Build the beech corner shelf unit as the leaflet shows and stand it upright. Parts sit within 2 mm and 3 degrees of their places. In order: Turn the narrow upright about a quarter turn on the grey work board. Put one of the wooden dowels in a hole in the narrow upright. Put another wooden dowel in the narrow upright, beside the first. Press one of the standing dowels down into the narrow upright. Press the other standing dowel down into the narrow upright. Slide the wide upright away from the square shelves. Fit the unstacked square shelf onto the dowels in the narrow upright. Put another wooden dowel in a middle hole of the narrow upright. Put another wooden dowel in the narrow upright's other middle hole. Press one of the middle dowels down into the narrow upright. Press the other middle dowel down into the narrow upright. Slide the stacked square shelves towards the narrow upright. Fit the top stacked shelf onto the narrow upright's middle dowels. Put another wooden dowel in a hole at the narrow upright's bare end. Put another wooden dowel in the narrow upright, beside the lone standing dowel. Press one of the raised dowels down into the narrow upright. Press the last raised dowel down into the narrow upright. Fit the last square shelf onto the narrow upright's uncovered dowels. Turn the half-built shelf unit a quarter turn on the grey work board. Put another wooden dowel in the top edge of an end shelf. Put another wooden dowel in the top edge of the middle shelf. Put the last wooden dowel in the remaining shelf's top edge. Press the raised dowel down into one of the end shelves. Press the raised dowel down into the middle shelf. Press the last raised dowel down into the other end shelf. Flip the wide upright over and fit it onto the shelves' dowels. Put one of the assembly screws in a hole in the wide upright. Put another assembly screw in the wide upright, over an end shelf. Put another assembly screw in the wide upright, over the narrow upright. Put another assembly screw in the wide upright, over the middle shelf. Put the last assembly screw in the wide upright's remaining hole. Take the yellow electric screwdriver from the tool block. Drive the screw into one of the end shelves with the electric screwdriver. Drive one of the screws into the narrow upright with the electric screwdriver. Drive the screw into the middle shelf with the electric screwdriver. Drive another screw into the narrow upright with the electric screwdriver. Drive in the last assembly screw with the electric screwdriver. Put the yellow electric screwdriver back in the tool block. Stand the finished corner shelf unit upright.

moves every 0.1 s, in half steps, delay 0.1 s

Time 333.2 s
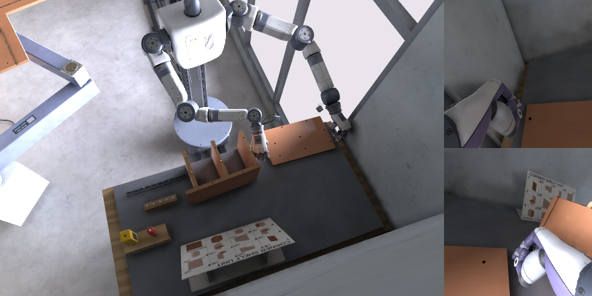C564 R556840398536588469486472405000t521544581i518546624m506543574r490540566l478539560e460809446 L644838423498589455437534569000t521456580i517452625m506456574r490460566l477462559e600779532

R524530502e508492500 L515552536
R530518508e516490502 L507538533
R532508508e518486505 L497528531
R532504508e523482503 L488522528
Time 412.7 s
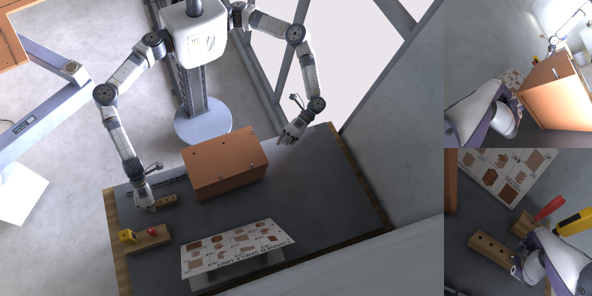C564 R423828339500600500532500405000t517535606i518557608m507543571r490541563l479539557e377762434 L564797399457583464553555565000t521456580i518452625m506456574r490460566l477462559e584748505

R499444504
R497436511
R493414521
R490388530
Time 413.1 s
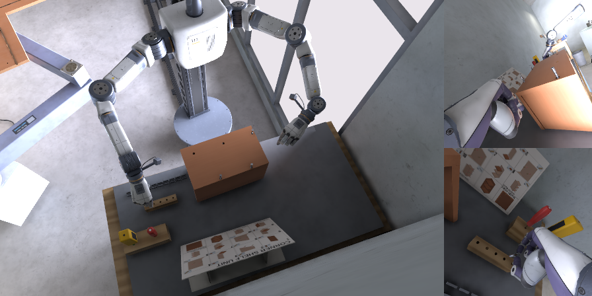C564 R422813341500600500532500405000t517535607i519556608m507543571r490541563l479539557e374758436 L564797399457583464553555565000t521456580i518452625m506456574r490460566l477462559e584748505

R490372535e471466525
R491364537e477462525
R508376543501498499500e484462521
R537400553501494499500
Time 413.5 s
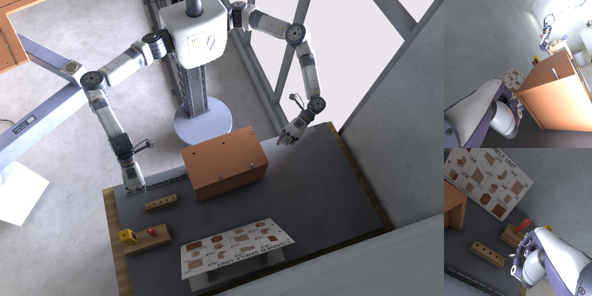C564 R421787349500600500532500405000t517535607i519556608m507543571r490541563l479539557e369751441 L564797399457583464553555565000t521456580i518452625m506456574r490460566l478462559e584748505

R574432559501492501500
R604466564501490501500
R621490567501490501500
R622498566500488500500e530480482
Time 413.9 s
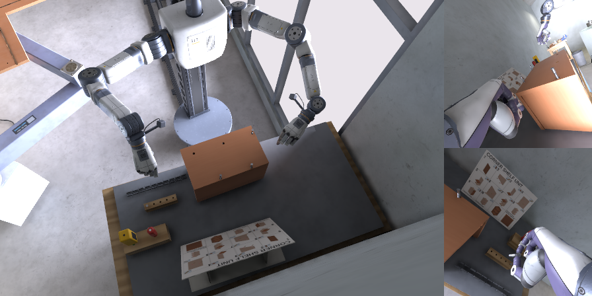C564 R439778363499600500538500408000t517535607i519556608m507543571r490541563l479539557e371747440 L564797399457583464553555565000t521456580i518452625m506456574r490460566l478462559e584748505

R623498567501488499500e537474481
R622496566501488499500e547472477
R622498566501490499500e556472474
R623496564500490500500
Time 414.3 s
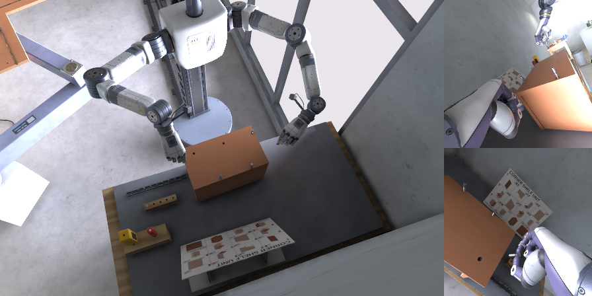C564 R465777377500600500546500411000t517535607i519556608m507543571r490541563l479539557e380741436 L564797399457583464553555565000t521456580i518452625m506456574r490460566l477462559e584748505

R622498566500488500500
R622498566501488499500
R618504564501490499500e580474479
R611510560500490500500e581474483
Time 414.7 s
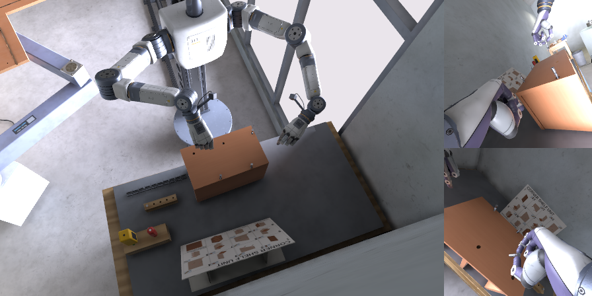C564 R490777391500600500552500415000t517535607i519556608m507543571r490541563l479539557e396736431 L564797399457583464553555565000t521456580i518452625m506456574r490460566l478462559e584748505

R583528545500492500500
R543550525
R513550507
hold
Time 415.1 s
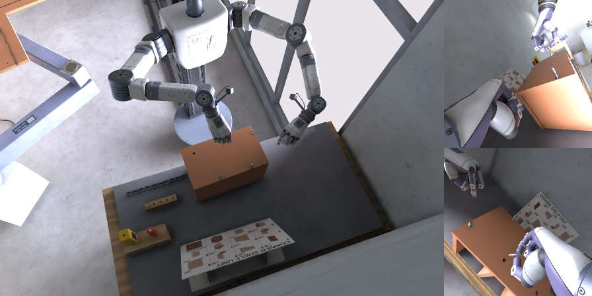C564 R501785397499600500555501417000t517535607i519556608m507543571r490541563l479539557e405737428 L564797399457583464553555565000t521456580i518452625m506456574r490460566l477462559e584748505

R499506499
hold
hold
R500502500506500506500
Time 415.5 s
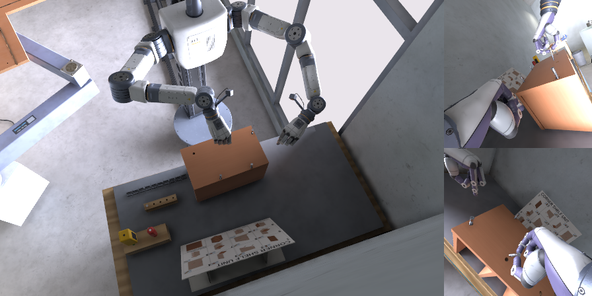C564 R502786398500600500555500417000t517535607i519556608m507543571r490541563l479539557e405737428 L564797399457583464553555565000t521456580i518452625m506456574r490460566l478462559e584748505

R497504500514500512500
R500506500517500514500
R501506501517500514500
R501508501
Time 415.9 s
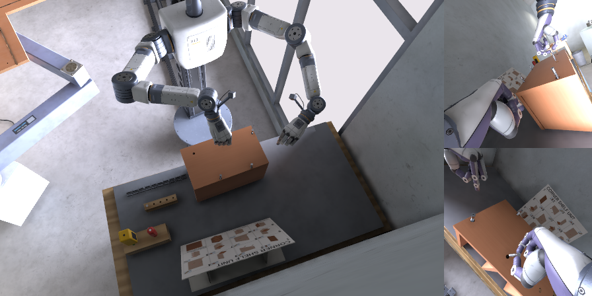C564 R501787398491599511555514417000t517535607i519556608m507543571r490541563l479539557e409737427 L564797399457583464553555565000t521456580i518452625m506456574r490460566l478462559e584748505

R500510500
R499512499
R499514499500500500500
R500514500e500498500
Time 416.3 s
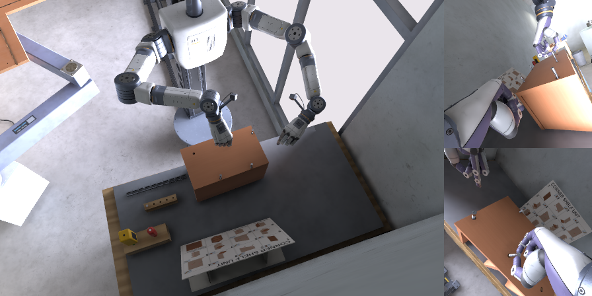C564 R501789398489599512554516418000t517535607i519556608m507543571r490541563l479539557e410738427 L564797399457583464553555565000t521456580i518452625m506456574r490460566l478462559e584748505

R500514500
R501514501
R499514501
R500508500
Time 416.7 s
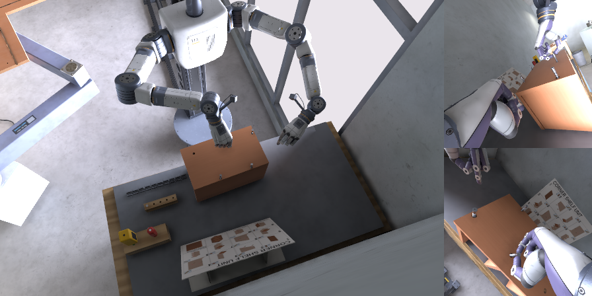C564 R501792398489599512554516418000t517535607i519556608m507543571r490541563l479539557e410738427 L564797399457583464553555565000t521456580i518452625m506456574r490460566l478462559e584748505

hold
hold
R500500500
Ri500499500
Rt500501500i500499500
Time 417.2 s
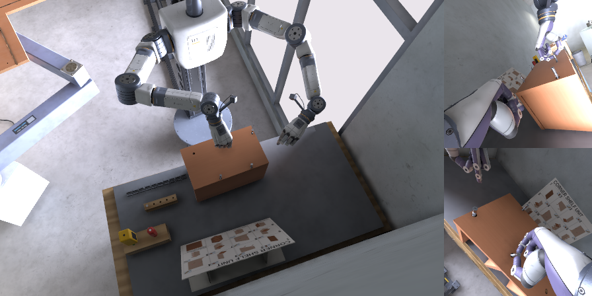C564 R501793398489599512554516418000t517535607i519556608m507543571r490541563l479539557e410738427 L564797399457583464553555565000t521456580i518452625m506456574r490460566l477462559e584748505

Rt500499500i500501500
Rt500496501i500503500
Rt500495500i499505499
Ri499504500
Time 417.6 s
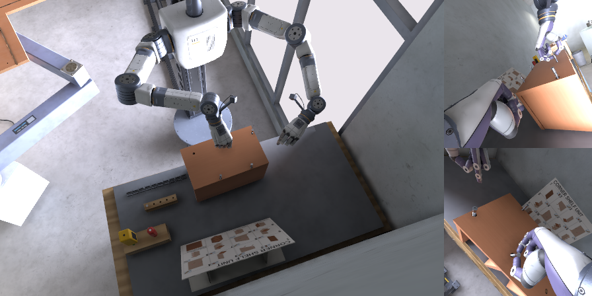C564 R501793398489599512554516418005t517532607i518559608m507543571r490541563l479539557e410738427 L564797399457583464553555565000t521456580i518452625m506456574r490460566l478462559e584748505

Rt500499499i499504500m500500502r500500501l500500501
Rr500500502l500500502
R500498500
R500492500m499500502r500500502
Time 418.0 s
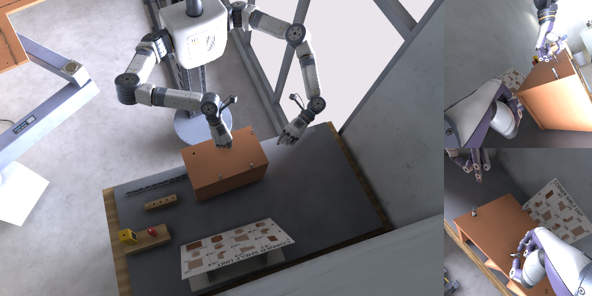C564 R501793398489599512554516418008t517531606i518563608m507543573r490541564l478539558e410738427 L564797399457583464553555565000t521456580i518452625m506456574r490460566l478462559e584748505

R500482500r500499501l500500501
R500462500r500499501
R496450499
R475466488500502500500
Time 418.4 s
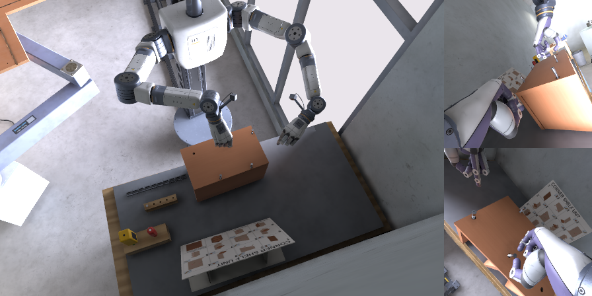C564 R501786398489599512555516418008t517531606i518563608m506543574r490540566l478539559e410736427 L564797399457583464553555565000t521456580i518452625m506456574r490460566l478462559e584748505

R448492472497504500500e457502508
R416510453496506499500e431514512
R395516443496508496500e415522516
R386518440496510496500e415528518
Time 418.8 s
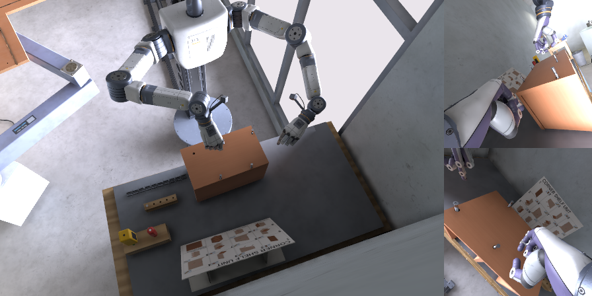C564 R485786389491599510551513415008t517531606i518563608m506543574r490540566l478539559e397738430 L564797399457583464553555565000t521456580i518452625m506456574r490460566l478462559e584748505

R388516442494510497500e419530523
R388516442496510499500e425530526
R386518440496508499500e427532529
R386518440494508497500e436530529
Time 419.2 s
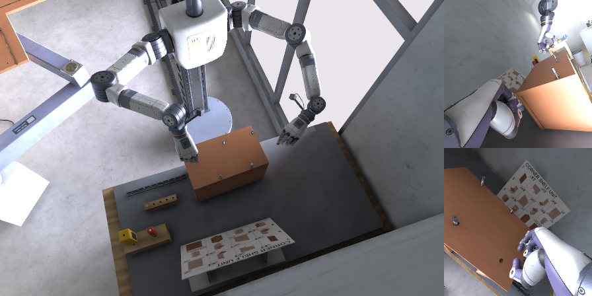C564 R462789376494600507546509411008t517531606i518563608m506543574r490540566l478539559e381745434 L564797399457583464553555565000t521456580i518452625m506456574r490460566l478462559e584748505

R385518439494510497500e444526529
R386516440494510497500
R386516440494510497500
R388516442494510497500
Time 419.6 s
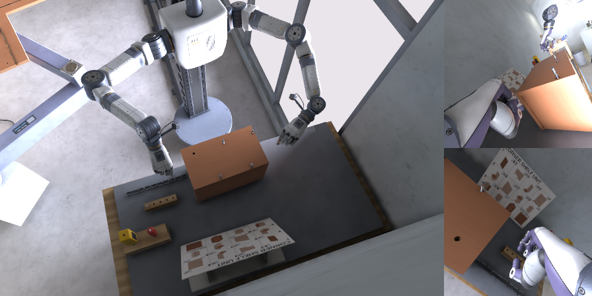C564 R439793363497600504540505408008t517531606i518563608m506543574r490540566l478539559e370751440 L564797399457583464553555565000t521456580i518452625m506456574r490460566l478462559e584748505

R388518439494510497500
R392526437494508497500e481516512
R403540438494508497500e491510506
R439572442e510516487
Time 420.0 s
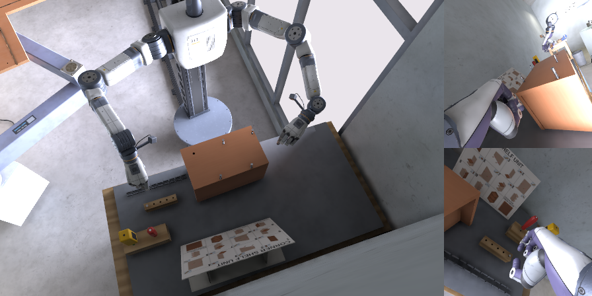C564 R416799350500600501534501406008t517531606i518563608m506543574r490540566l478539559e366754443 L564797399457583464553555565000t521456580i518452625m506456574r490460566l478462559e584748505

R475602449499504499500
R502618453
R512618458
R515598466
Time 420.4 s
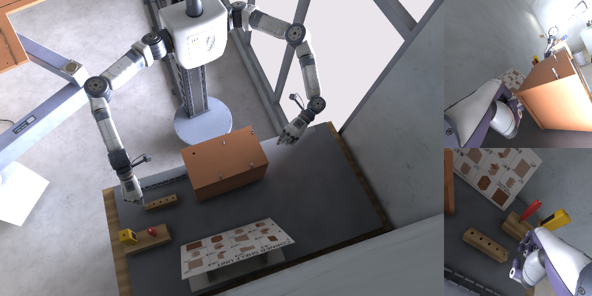C564 R414821340500600501532501405008t517531606i518563608m506543574r490540566l478539559e373761437 L564797399457583464553555565000t521456580i518452625m506456574r490460566l477462559e584748505

R512576475499500501500
R507540487
hold
hold
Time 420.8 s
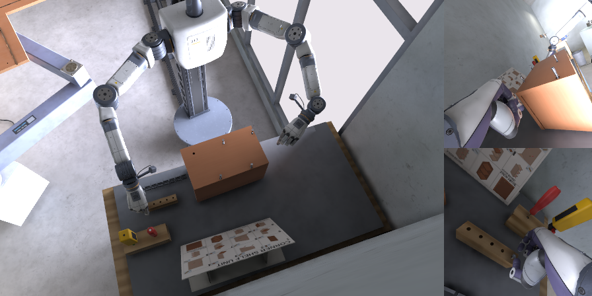C564 R416831336500600500532500405008t517531606i518563608m506543574r490540566l478539559e378765433 L564797399457583464553555565000t521456580i518452625m506456574r490460566l477462559e584748505

R501500501
hold
hold
hold
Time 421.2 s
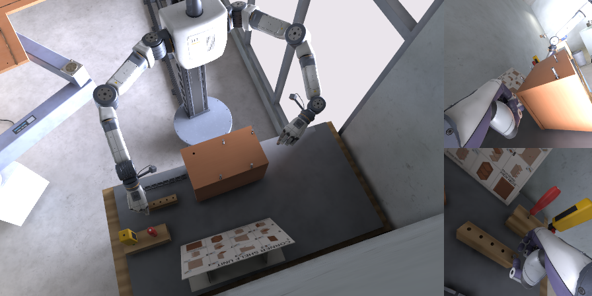C564 R416831337500600500532500405008t517531606i518563608m506543574r490540566l478539559e378765434 L564797399457583464553555565000t521456580i518452625m506456574r490460566l478462559e584748505

R500500500
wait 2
R500510500
R500520500
R500522500
R500518500e504498496
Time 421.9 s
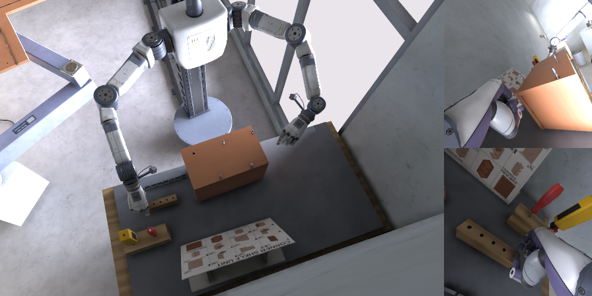C564 R416834336500600500532500405008t517531606i518563608m506543574r490540566l478539559e378766433 L564797399457583464553555565000t521456580i518452625m506456574r490460566l477462559e584748505

R500514500e506498497
R500510500
hold
hold
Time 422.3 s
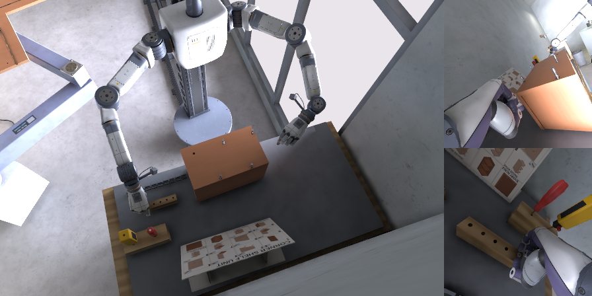C564 R416836336500600500532500405008t517531606i518563607m506543574r490540566l478539559e379766433 L564797399457583464553555565000t521456580i518452625m506456574r490460566l478462559e584748505

hold
hold
R499504501t500505500i500496501
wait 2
Ri501495500
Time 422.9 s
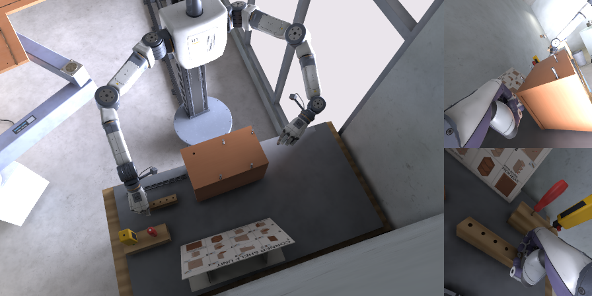C564 R416836337500600500532500405002t517534606i518560608m506543574r490540566l478539559e379766433 L564797399457583464553555565000t521456580i518452625m506456574r490460566l478462559e584748505

hold
Rt500496500i500495500
Rt501499500i500499500
Rt501500499m500500498r500500498l501500499
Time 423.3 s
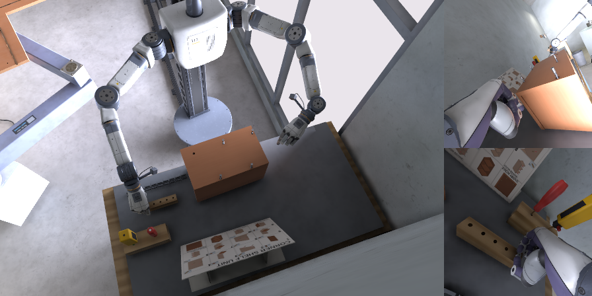C564 R416836336500600500532500405002t517533606i519557608m506543574r490540566l478539559e379766433 L564797399457583464553555565000t521456580i518452625m506456574r490460566l478462559e584748505

R499504501i500500499l501500498
R499496501i500499500m500500497r500500498
R499488501t500501500r500501498
R499476499l500500499
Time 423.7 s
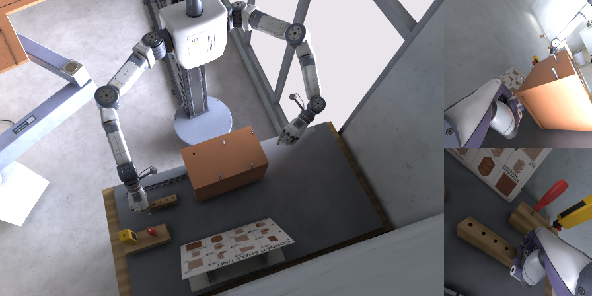C564 R416836337500600500532500405001t518534606i519557607m506543571r490540564l479539558e378766433 L564797399457583464553555565000t521456580i518452625m506456574r490460566l478462559e584748505

R500470500
R500466500t500502500
R500462500i500498499
R501454499
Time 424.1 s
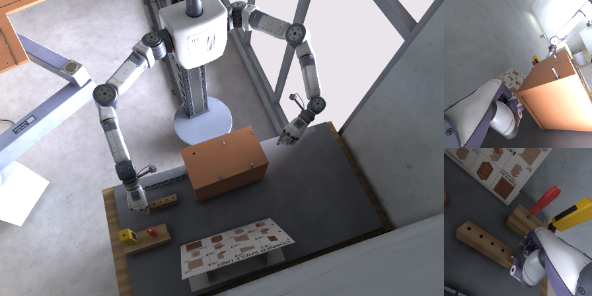C564 R415830337500600500532500405000t518535606i519557608m506543571r491541563l479539557e377763434 L564797399457583464553555565000t521456580i518452625m506456574r490460566l478462559e584748505

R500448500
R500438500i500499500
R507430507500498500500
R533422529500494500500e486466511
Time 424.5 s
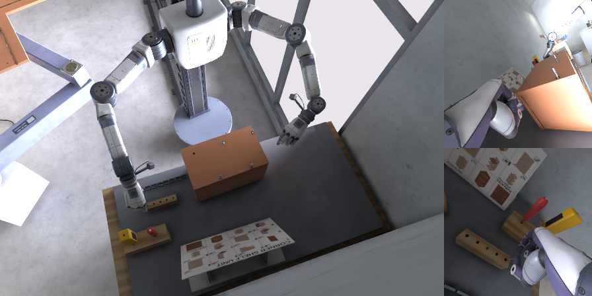C564 R416818337500600500532500405000t518536606i519555607m506543571r491541563l479539557e375760435 L564797399457583464553555565000t521456580i518452625m506456574r490460566l478462559e584748505

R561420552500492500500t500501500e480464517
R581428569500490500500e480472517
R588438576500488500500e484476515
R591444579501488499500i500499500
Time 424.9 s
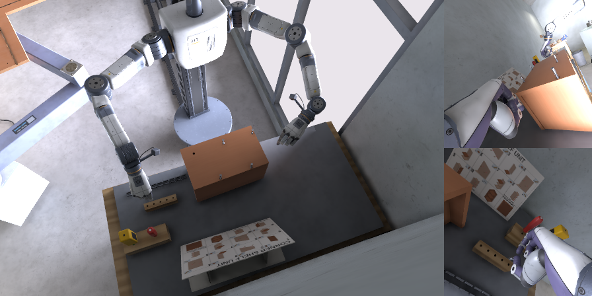C564 R429802348500600499538500408000t518536606i519555607m506543571r491541563l479539557e371753439 L564797399457583464553555565000t521456580i518452625m506456574r490460566l478462559e584748505

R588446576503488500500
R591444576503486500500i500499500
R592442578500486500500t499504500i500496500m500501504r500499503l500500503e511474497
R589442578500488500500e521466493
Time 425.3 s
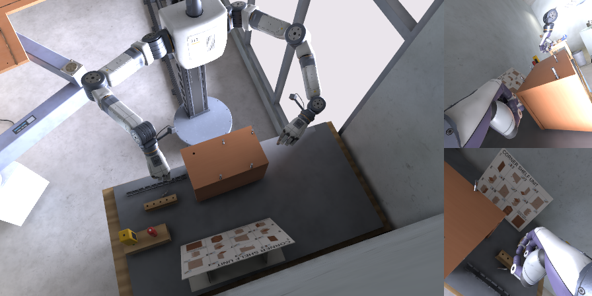C564 R447791365500600500546500411000t518537606i519555608m506543571r491541563l479539557e372749439 L564797399457583464553555565000t521456580i518452625m506456574r490460566l478462559e584748505

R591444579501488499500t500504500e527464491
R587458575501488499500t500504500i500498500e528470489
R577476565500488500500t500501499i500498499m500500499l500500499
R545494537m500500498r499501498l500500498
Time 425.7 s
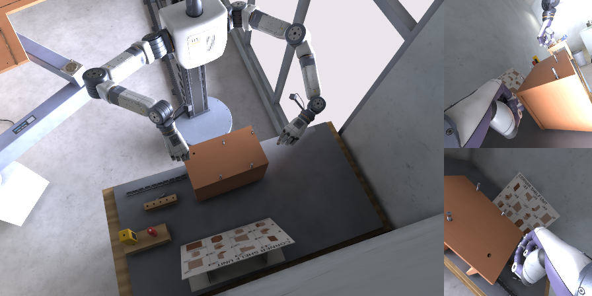C564 R465781381500600499554499416000t517541607i519553609m506544574r491540566l479539560e378742437 L564797399457583464553555565000t521456580i518452625m506456574r490460566l478462559e584748505

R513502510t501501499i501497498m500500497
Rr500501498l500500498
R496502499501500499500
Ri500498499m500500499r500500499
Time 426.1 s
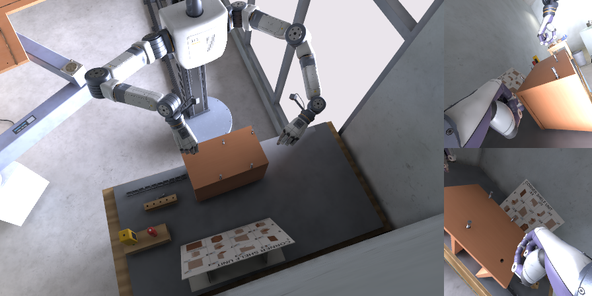C564 R468781384500600500555500417000t518540606i520552608m506544571r490541563l478539557e378742436 L564797399457583464553555565000t521456580i518452625m506456574r490460566l478462559e584748505

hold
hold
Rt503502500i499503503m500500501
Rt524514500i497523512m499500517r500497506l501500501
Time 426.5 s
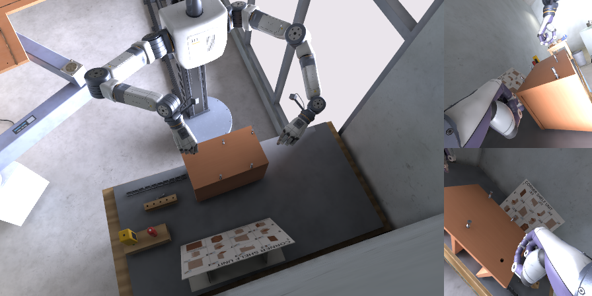C564 R468781384500600500555500417000t518540606i519552608m506544570r490541563l478539557e378742437 L564797399457583464553555565000t521456580i518452625m506456574r490460566l478462559e584748505

Rt540528493i500561509m498528549r499506535l500500517
Rt541541482i503576494m496581548r495547557l492522543
Rt523547471i507564481m499603518r493601531l483564540
Rt500540472i508531483m500579489r494594505l478580512
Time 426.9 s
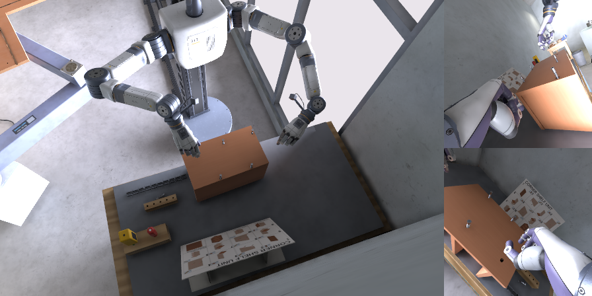C564 R468781384500600500555500417019t562571598i519619615m503591627r489560612l477546588e378742437 L564797399457583464553555565000t521456580i518452625m506456574r490460566l477462559e584748505

Rt492524482r496558482l487560490
Rt493509494i502501500m501510491r499516488l496524487
Rt498493505i494476517m500481511r500496503l501506496
Rt494478512i491443526m500427512r502449517l502482510
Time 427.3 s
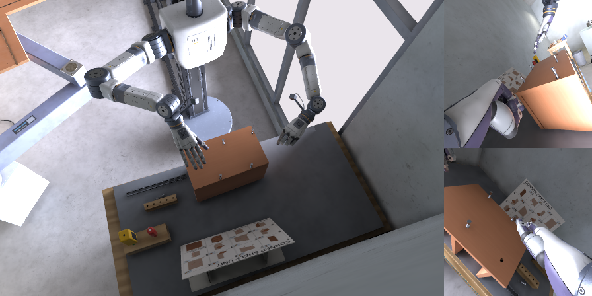C564 R468781384500600500555500417026t558601576i525637604m504647608r483640603l459618590e378742437 L564797399457583464553555565000t521456580i518452625m506456574r490460566l477462559e584748505

Rt482463511i493420519m501401480r506409495l511439508
Rt470454501i497436506m502423457r507413459l517423479
Rt473463495i501464498m502466459r504450448l515442462
Rt481479494l509478465
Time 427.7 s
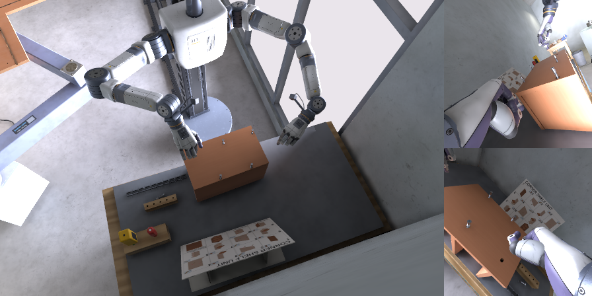C564 R468781384500600500555500417000t536561586i516557627m505547588r489544588l471547588e378742437 L564797399457583464553555565000t521456580i518452625m506456574r490460566l478462559e584748505

Rt491492497i500497499m500499496l504497485
Rt496497498i500496499m500499494r500500496l501500494
R486510494497496497500t498498498i500496499l500500496
R461526485490490493500l500501497
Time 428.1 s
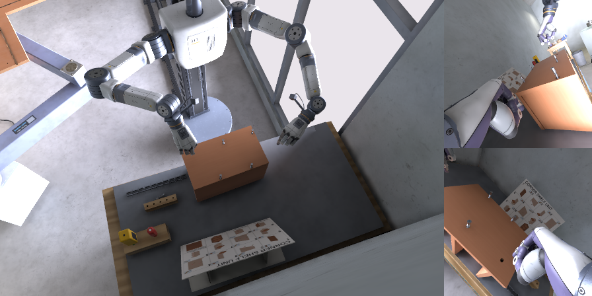C564 R468781384500600500556500417000t523546581i517550625m506544577r490540567l478538562e377743437 L564797399457583464553555565000t521456580i518452625m506456574r490460566l478462559e584748505

R428546472483484488500t499499499
R402562462479478484500
R389572457476476481500
R388576456475474480500
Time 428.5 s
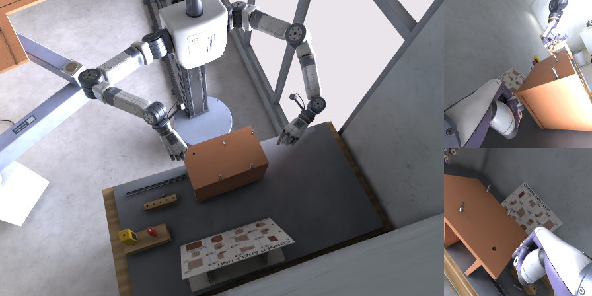C564 R453791377510599488565485426000t521544580i517548625m506543575r490540566l478539560e361756447 L564797399457583464553555565000t521456580i518452625m506456574r490460566l478462559e584748505

R400566460476476481500
R416556465478480486500
R426550469480482488500
R431548469483484488500
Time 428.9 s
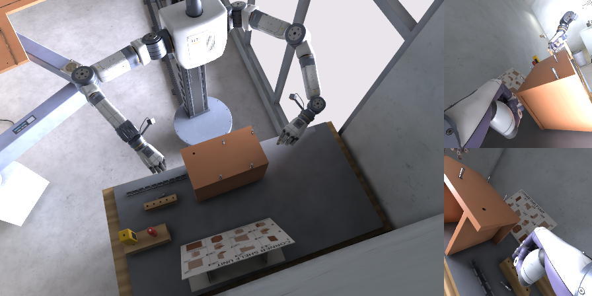C564 R434804368525594476573465441000t521544580i517548625m506543575r490540566l478539560e352764457 L564797399457583464553555565000t521456580i518452625m506456574r490460566l477462559e584748505

R434548469483484488500
R437548469485484490500
R442544469485486490500
R468536473490490493500
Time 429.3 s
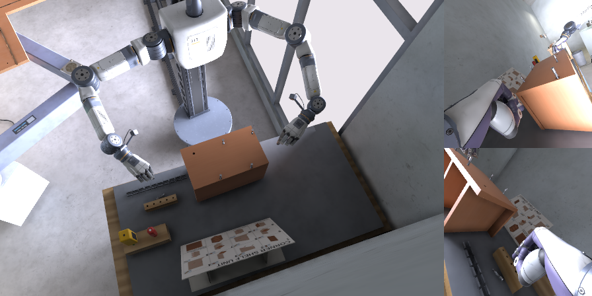C564 R420814361535588469575454453000t521544580i517548625m506543575r490540566l478539560e352766457 L564797399457583464553555565000t521456580i518452625m506456574r490460566l478462559e584748505

R489530474493494496500
R500528475
R499532476497498500500
R499530476497498497500
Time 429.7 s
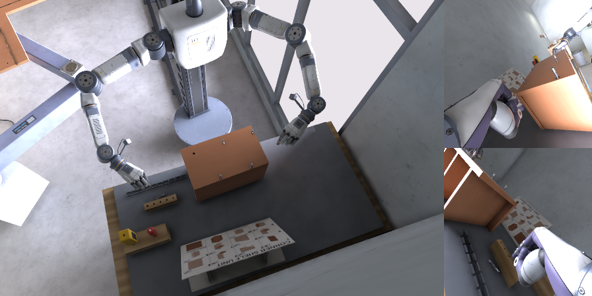C564 R418820356539586467575449458000t521544580i517548625m506543575r490540566l478539560e355771453 L564797399457583464553555565000t521456580i518452625m506456574r490460566l478462559e584748505

R496532476497498497500
R499540473
R508556465e539558471
R512570466e546570470
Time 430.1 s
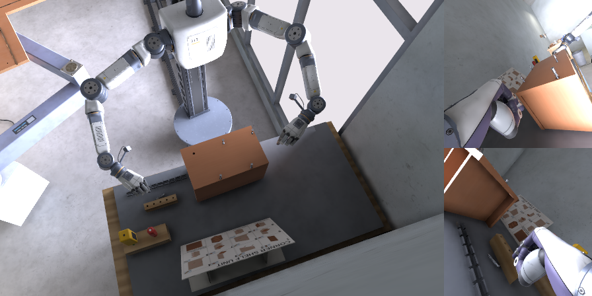C564 R417828350541585466575448460000t521544580i517548625m506543575r490540566l478539560e361780448 L564797399457583464553555565000t521456580i518452625m506456574r490460566l478462559e584748505

R507572476e541562479
R503554486e530544488
R501538496e518532496
R504524499
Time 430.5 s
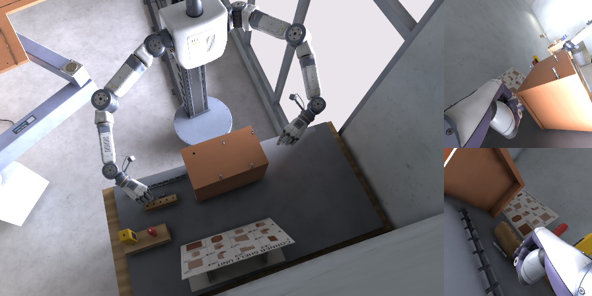C564 R419841346541585467575448460000t521544580i517548625m506543575r490540566l478539560e368790445 L564797399457583464553555565000t521456580i518452625m506456574r490460566l477462559e584748505

R508510503
R511502506
R510502510e491506511
R507500513e488506514
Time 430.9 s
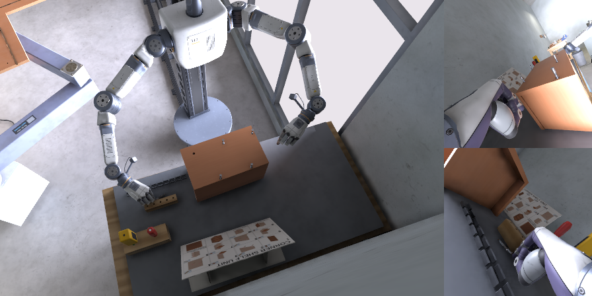C564 R420843346541585466575448460000t521544580i517548625m506543574r490540566l478539560e368792446 L564797399457583464553555565000t521456580i518452625m506456574r490460566l477462559e584748505

R505500514e489504511
R505498514e490502510
R507500513e491502511
R507500513e490502510
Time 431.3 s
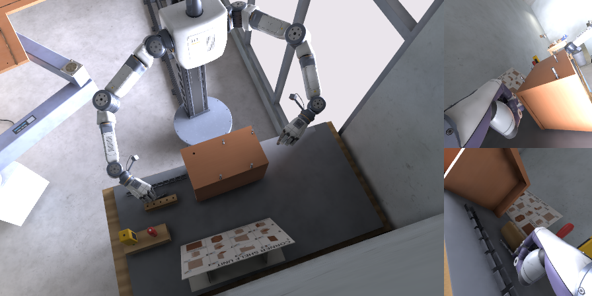C564 R422843349541585466575448460000t521544580i517548625m506543574r490540566l478539560e365792449 L564797399457583464553555565000t521456580i518452625m506456574r490460566l478462559e584748505

R507500513e490504510
R508500514e491504508
R510500513e493504510
R508500511e494504508
